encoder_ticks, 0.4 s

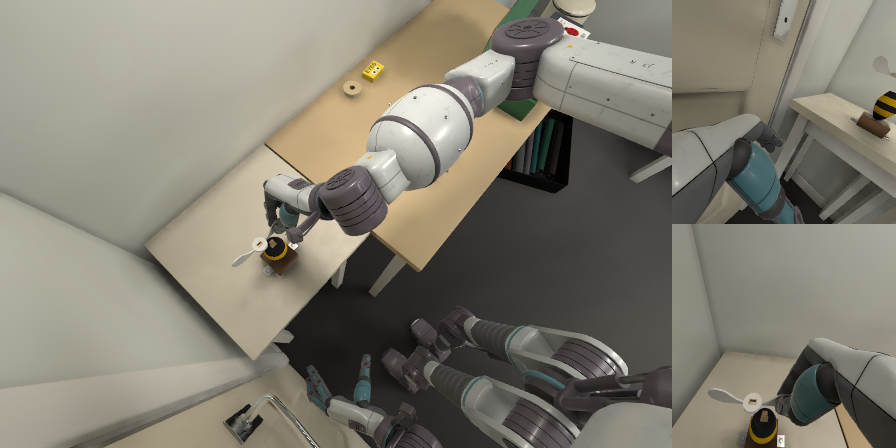R joints 76 18 -90 113 24 -82 113, 568 201 984, 6 37 -93, 99 -14 1, 0, tips 21 48 153, 25 65 155, 9 56 78. L joints -45 1 10 123 -16 -13 93, 252 295 741, 66 -40 -64, -49 -87 4, 119, tips 21 14 152, 30 -130 154, 6 -130 154. Torso joints 556. Base. Camera 308 281 1611, 26 -26 -93, -67 -74 2
2911,2256,1024,3339,2323,1110,3328,0,21,48,153,25,65,155,9,56,78,1535,2060,2157,3448,1862,1906,3109,119,21,14,152,30,-130,154,6,-130,154,556,0,0,2048

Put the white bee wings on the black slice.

2908,2277,1022,3356,2318,1116,3320,0,23,64,147,28,48,148,9,56,78,1535,2060,2157,3448,1862,1906,3109,119,21,13,152,30,-130,154,6,-130,154,556,0,0,2048
